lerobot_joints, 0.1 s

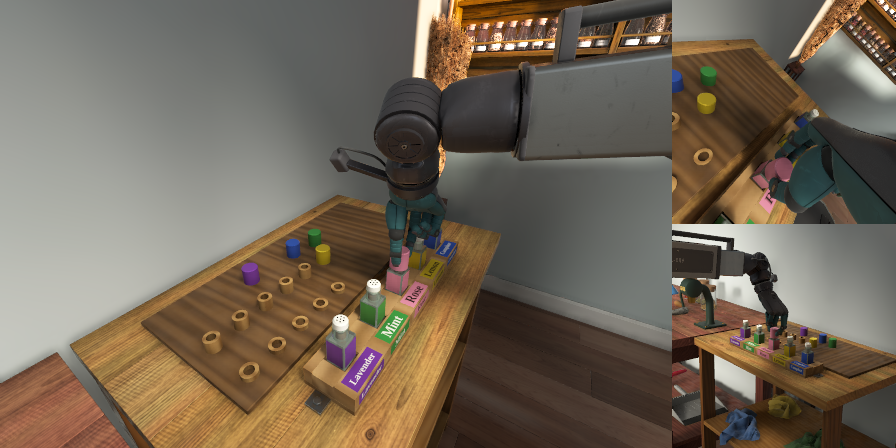R joints -10 83 93 -28 -85 98, 633 21 97, 0 16 -99, 8 -98 -16, 23, tips 15 29 122, 24 66 123, 6 67 123, -8 29 64, -17 31 56. Torso joints 684. Camera 498 428 367, 47 -75 -46, -85 -52 -2
{"j1.pos": -9.6, "j2.pos": 82.9, "j3.pos": 93.1, "j4.pos": -27.5, "j5.pos": -85.4, "j6.pos": 97.8, "grip.pos": 24, "thumb_x.pos": 14.8, "thumb_y.pos": 28.8, "thumb_z.pos": 121.9, "index_x.pos": 24.0, "index_y.pos": 66.1, "index_z.pos": 122.9, "middle_x.pos": 6.3, "middle_y.pos": 67.2, "middle_z.pos": 122.6, "ring_x.pos": -7.7, "ring_y.pos": 28.8, "ring_z.pos": 64.3, "little_x.pos": -16.8, "little_y.pos": 31.3, "little_z.pos": 56.5, "t1.pos": 684.0}

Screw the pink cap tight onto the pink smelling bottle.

{"j1.pos": -9.2, "j2.pos": 83.2, "j3.pos": 136.2, "j4.pos": -23.2, "j5.pos": -99.3, "j6.pos": 123.3, "grip.pos": 9, "thumb_x.pos": 16.8, "thumb_y.pos": 41.5, "thumb_z.pos": 118.2, "index_x.pos": 22.7, "index_y.pos": 58.5, "index_z.pos": 121.3, "middle_x.pos": 6.2, "middle_y.pos": 61.6, "middle_z.pos": 120.8, "ring_x.pos": -7.8, "ring_y.pos": 29.2, "ring_z.pos": 63.1, "little_x.pos": -16.5, "little_y.pos": 31.0, "little_z.pos": 57.7, "t1.pos": 684.0}
